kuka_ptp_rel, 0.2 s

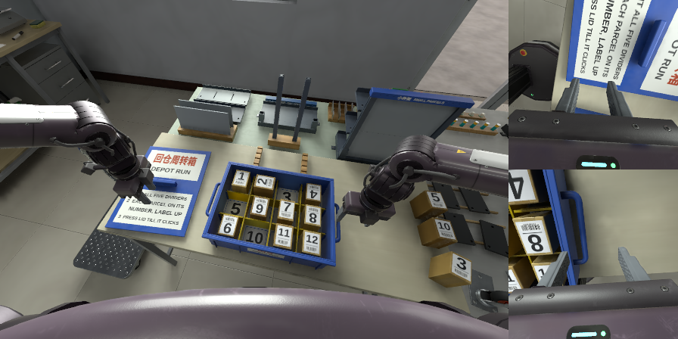R joints 101 70 -124 121 -67 -9 -30, 362 -298 929, 0 0 -100, -20 -98 0, 72. L joints -53 128 27 110 -53 10 49, 433 323 964, 0 0 -100, 100 0 0, 40. Torso joints 812. Base. Head 0 54. Camera 128 -1 1513, 58 0 -81, 0 -100 0

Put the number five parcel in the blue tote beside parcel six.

R: PTP_REL {A1 1.77, A2 4.60, A3 -1.35, A4 -5.66, A5 -0.08, A6 2.05, A7 -10.00}
